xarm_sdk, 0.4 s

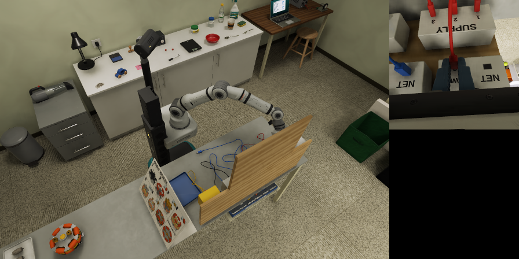R 469 -652 206, -1 -58 -81, 100 -2 0, 11. Base. Camera -477 -1093 1481, 33 53 -78, 85 -53 -1
arm.set_servo_cartesian([469.1, -652.4, 206.0, 180.0, 35.6, 89.1])
arm.set_gripper_position(83)
base.move(0.0, 0.0, 0.0)

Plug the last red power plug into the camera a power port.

arm.set_servo_cartesian([468.5, -660.6, 206.3, 179.9, 35.6, 89.0])
arm.set_gripper_position(0)
